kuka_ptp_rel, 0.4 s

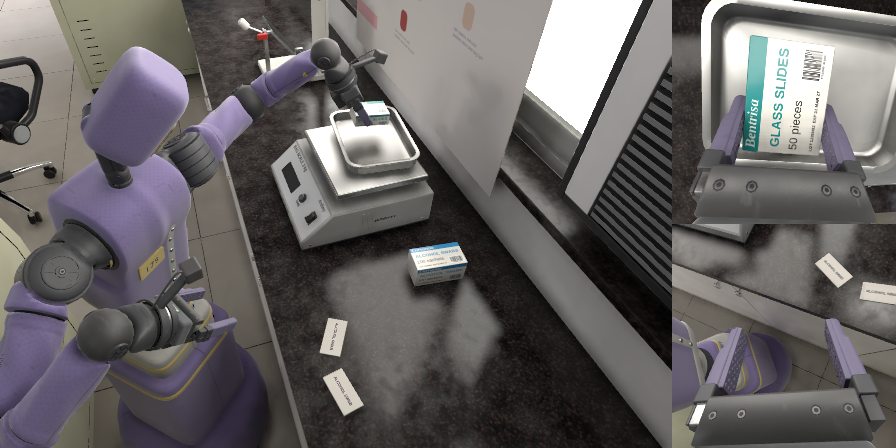R joints 55 62 -14 138 -70 73 -5, 305 -81 199, 19 78 -59, 96 -28 -7, 68. L joints 131 102 -82 91 -109 98 19, 291 528 202, 40 31 -86, 62 -79 0, 59. Torso joints 175. Camera 664 -377 819, -31 63 -71, 90 44 0

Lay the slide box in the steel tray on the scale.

R: PTP_REL {A1 -0.03, A2 0.00, A3 0.01, A4 -0.05, A5 0.01, A6 0.01, A7 -0.06}
L: PTP_REL {A1 -0.34, A2 0.01, A3 0.56, A4 -2.64, A5 -0.27, A6 -0.66, A7 -2.59}
L: GRIP(56.6)
